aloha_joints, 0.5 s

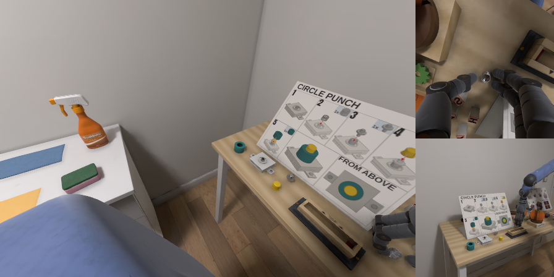R joints 135 35 -124 137 -60 20 85, 532 -150 846, 1 0 -100, -20 98 0, 30, tips 0 -27 177, 15 26 178, -15 25 178. Torso joints 459. Base. Camera 110 61 1286, 50 59 -63, 76 -65 0
[2.350, 0.603, -2.168, 2.383, -1.053, 0.345, 1.477, 0.20, 0.000, -0.027, 0.177, 0.015, 0.026, 0.178, -0.015, 0.025, 0.178, 0.459, 0.000, 0.000, 0.000]

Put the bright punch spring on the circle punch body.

[2.350, 0.604, -2.168, 2.384, -1.054, 0.345, 1.477, 0.08, 0.000, -0.018, 0.177, 0.015, 0.017, 0.178, -0.015, 0.016, 0.178, 0.459, 0.000, 0.000, 0.000]
